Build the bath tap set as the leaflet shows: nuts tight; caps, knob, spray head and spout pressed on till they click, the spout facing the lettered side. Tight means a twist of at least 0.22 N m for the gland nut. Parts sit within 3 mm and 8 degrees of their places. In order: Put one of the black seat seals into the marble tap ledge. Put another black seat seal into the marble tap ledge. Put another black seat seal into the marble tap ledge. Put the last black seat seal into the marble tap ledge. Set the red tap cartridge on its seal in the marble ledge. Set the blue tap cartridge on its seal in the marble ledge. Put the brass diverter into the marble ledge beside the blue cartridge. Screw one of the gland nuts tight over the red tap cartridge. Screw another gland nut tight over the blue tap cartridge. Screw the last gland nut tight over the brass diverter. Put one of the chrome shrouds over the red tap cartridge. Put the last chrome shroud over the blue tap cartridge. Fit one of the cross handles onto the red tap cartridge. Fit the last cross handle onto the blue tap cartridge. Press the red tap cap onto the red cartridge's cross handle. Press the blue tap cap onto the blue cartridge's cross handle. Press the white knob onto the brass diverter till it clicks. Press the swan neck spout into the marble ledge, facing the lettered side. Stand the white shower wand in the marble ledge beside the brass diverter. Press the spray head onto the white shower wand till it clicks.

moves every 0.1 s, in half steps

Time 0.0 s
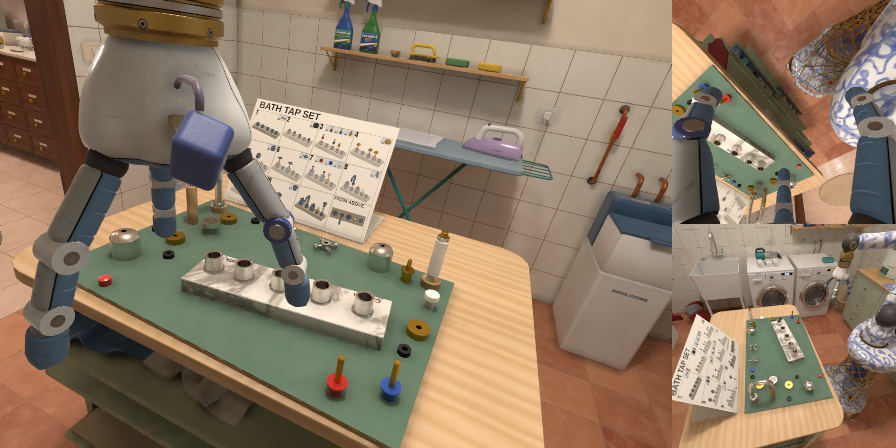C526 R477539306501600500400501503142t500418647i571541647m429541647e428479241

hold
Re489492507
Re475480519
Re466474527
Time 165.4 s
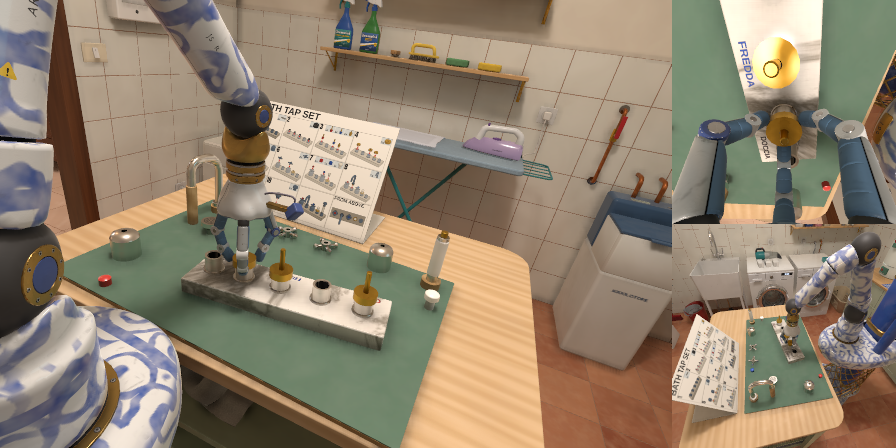C526 R471590392501600499422500438039t500473647i523514647m476514647e438469344

Rt500501500m501499500
Rt500509497i489493495m510494495
Rt500518493i480488489m519489489
R500500500500508500500m519489490
R500500500500546500500e489502509
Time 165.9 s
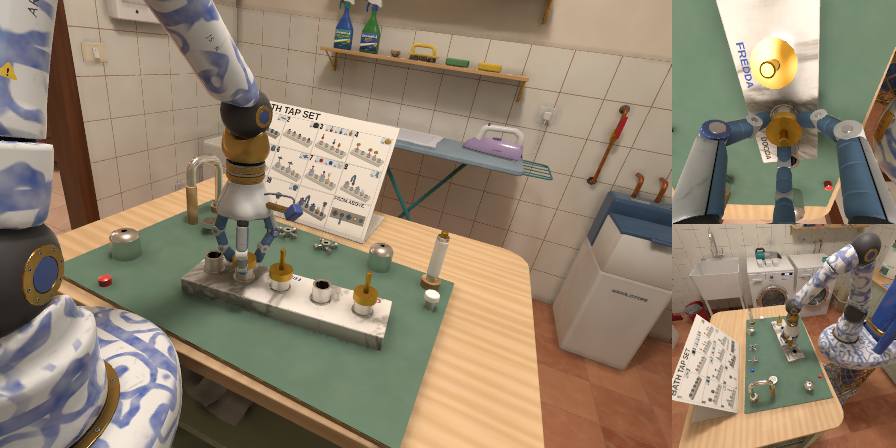C526 R471590392501600499418501442035t500474646i522512646m478513646e438469345

R500498500500586500500i481489491
R500498500500608500500t500516493i479489490m519488490
R500498500500612500500t500519492i477488488m522487488e477506511
R500498500500614500500t500521491i474486486m524485486
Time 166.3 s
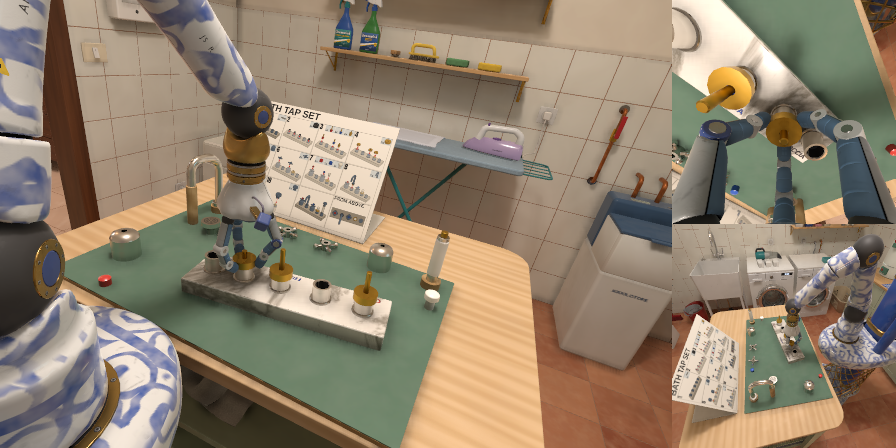C526 R471590392501600499400501504035t500475646i522512646m478513646e434470347

R500500500500614500500t500521490i473485485m525484485
R500498500501614498500e472508514
R500498500501614498500
R500498500500612500500
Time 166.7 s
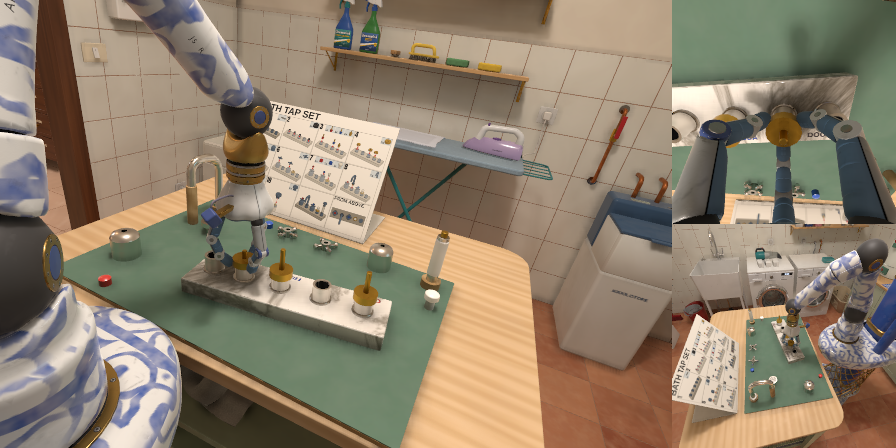C526 R471590392501600499443501582034t500475646i522512646m478512646e428471350

R500498500500614500500e466514520
R500498500500614500500
R500498500501612498500e459518522
R500498500501612498500
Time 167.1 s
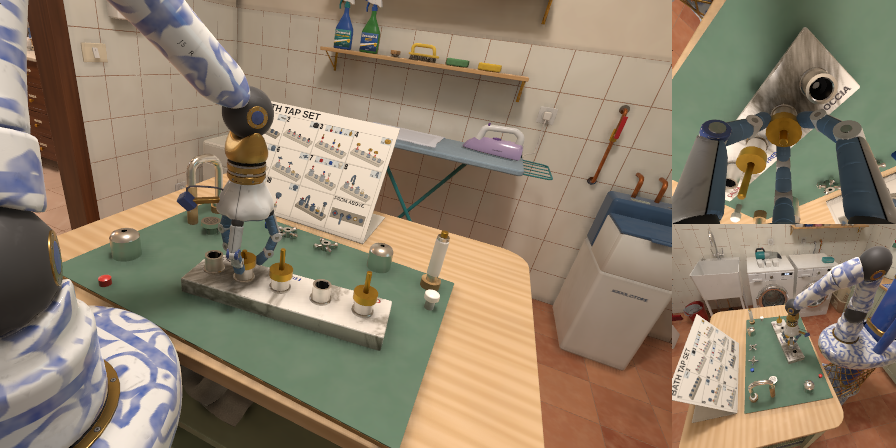C526 R471590392501600499521501598034t500475646i522512646m478512646e421474354

R500498500501612498500e456526526
R500498500500614500500m526486485
R500498500500614500500
R500498500500612500500e457536530
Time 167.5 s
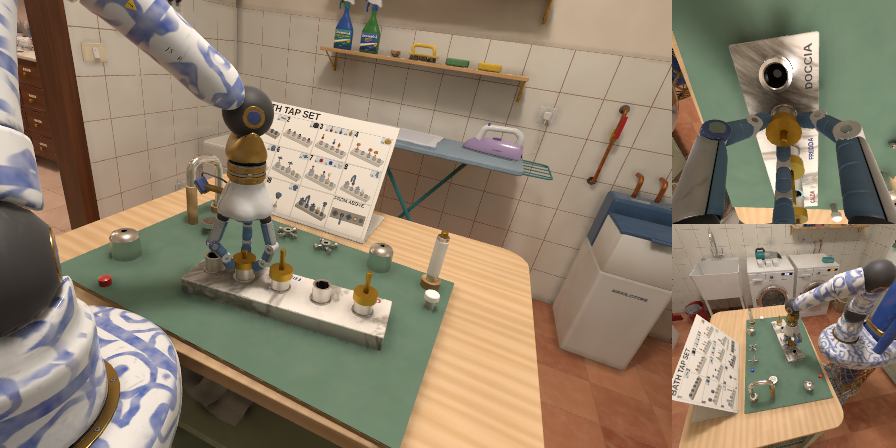C526 R471590392501600499586500551034t500475646i522512646m478512646e413480359

R500498500501612498500
R500498500501612498500
R500498500501612498500e461544529
R500498500500612500500
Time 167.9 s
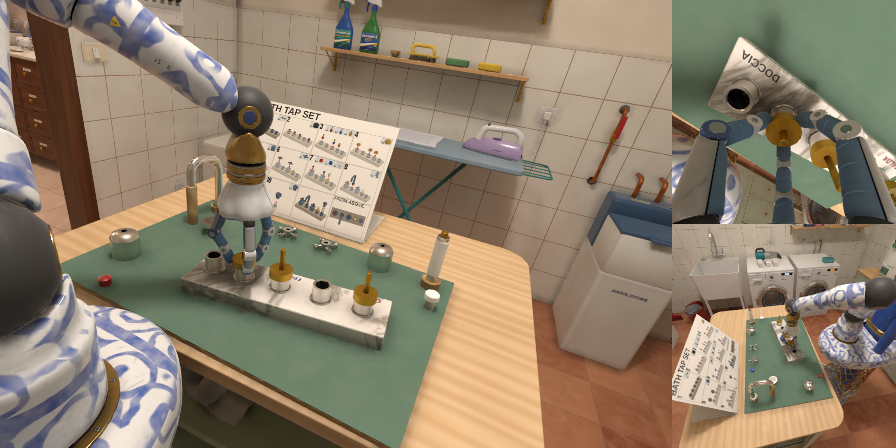C526 R471590391501600499599499483034t500475646i522512646m478512646e404488365

R500498500500614500500e465548529
R502498501500614500500
R500498500500612500500
R500498500501612498500e476548522
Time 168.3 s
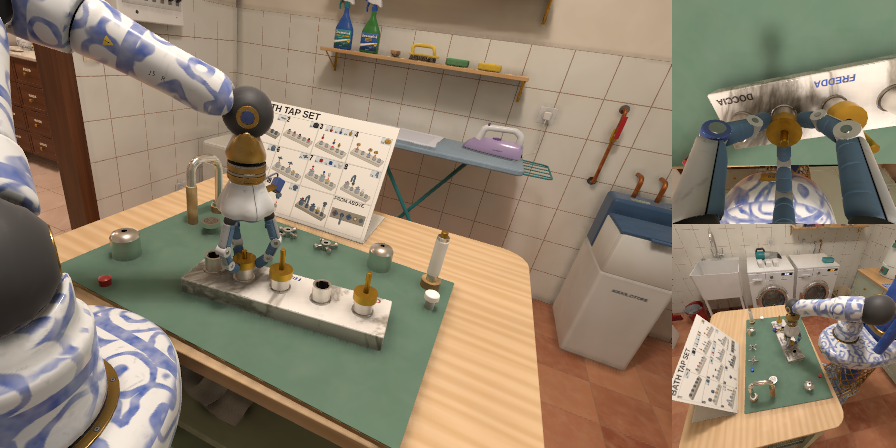C526 R471590391501600499546499411034t500475646i522512646m478513646e398498371

R500498500501606498500
R500498500500568500500
R502498501499526502500
Rt500518492i476487486m523487487
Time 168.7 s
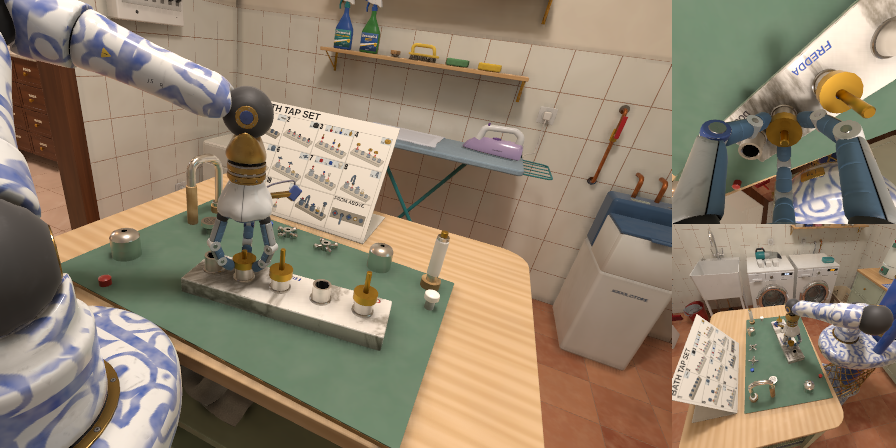C526 R471590391501600499507498400034t500475646i522512646m478513646e395504373

Rt500515494i479489489m520489490
Rt500512495i483491492m516491492
Rt500504499i494497498m506497498
Rt500499500i501500500m500499500
Rt500499500i501500500m499500500
Rt500498500i501500500m499500500
R500500500t500498500i502501500m499500500
Rt500497499i503501499m498501499
Rm498501499
